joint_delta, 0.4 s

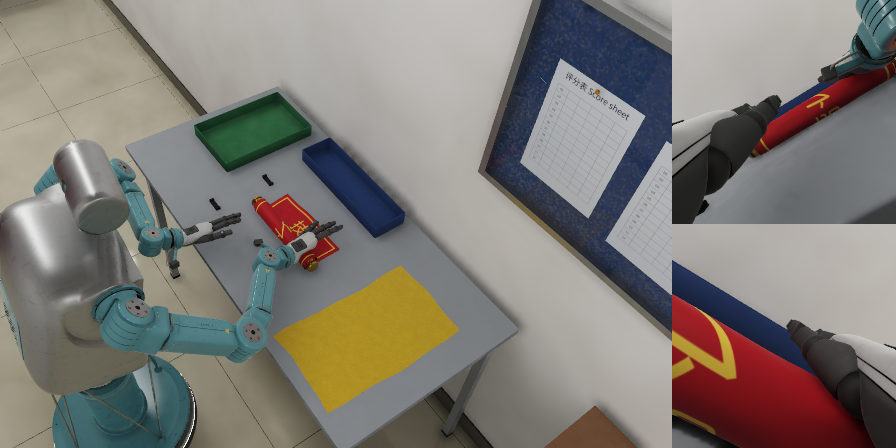R joints 65 20 -73 78 -13 -48 93, 709 -62 768, 53 21 -82, 85 -8 53, 30, tips 55 104 75, 27 144 97, 5 154 102. L joints 55 37 -93 131 -31 -91 102, 462 83 778, 54 -18 -82, -84 -12 -53, 29, tips 56 -104 74, 26 -143 96, 4 -154 102. Torso joints 192. Base. Camera 45 -1062 2324, 38 51 -77, 84 -55 5

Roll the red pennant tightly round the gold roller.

R480525490564478461516499t500500499i500499500m500500500 L501500501499502501500499t500500500i500500501m500501501 B523500500
